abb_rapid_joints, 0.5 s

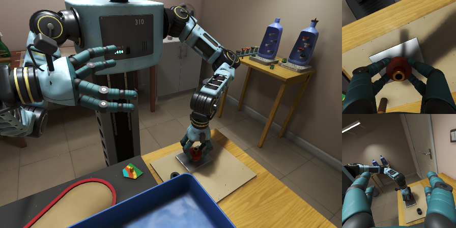R joints 19 27 15 113 113 -90 68, 431 -172 1221, 12 99 -7, 92 -13 -37, 112, tips 19 -66 131, 19 66 131, -19 66 131, -19 -66 131. L joints 53 35 -79 102 58 -85 -49, 414 105 849, 0 0 -100, 41 91 0, 32, tips 19 24 130, 19 -25 130, -19 -25 130, -19 24 131. Torso joints 764. Base. Camera 785 -304 1381, -66 50 -55, 58 81 5
T_ROB_R: MoveAbsJ [19.3,27.1,14.8,113.2,113.0,-90.0,68.2], vmax, fine, tool0;
T_ROB_R: g_MoveTo 111.7;
T_ROB_R: Set_thumb [18.6,-65.9,131.2];
T_ROB_R: Set_index [18.6,65.7,131.2];
T_ROB_R: Set_middle [-18.6,65.7,131.2];
T_ROB_R: Set_ring [-18.6,-65.7,131.2];
T_ROB_L: MoveAbsJ [52.5,35.0,-79.0,102.3,57.8,-85.1,-48.9], vmax, fine, tool0;
T_ROB_L: g_MoveTo 32.3;
T_ROB_L: Set_thumb [18.9,23.8,130.1];
T_ROB_L: Set_index [18.6,-24.7,130.5];
T_ROB_L: Set_middle [-18.6,-24.7,130.4];
T_ROB_L: Set_ring [-18.6,24.2,130.6];
Set_torso [763.9];
Set_base [0.0,0.0,0.0];

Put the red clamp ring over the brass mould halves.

T_ROB_R: MoveAbsJ [19.1,27.1,14.8,113.2,113.0,-90.0,68.0], vmax, fine, tool0;
T_ROB_L: MoveAbsJ [60.5,35.5,-88.4,101.9,63.0,-79.8,-113.5], vmax, fine, tool0;
T_ROB_L: g_MoveTo 17.0;
T_ROB_L: Set_thumb [17.8,5.1,123.7];
T_ROB_L: Set_index [21.6,5.3,117.5];
T_ROB_L: Set_middle [-15.6,6.2,116.4];
T_ROB_L: Set_ring [-15.6,-5.9,116.6];
Set_torso [765.0];
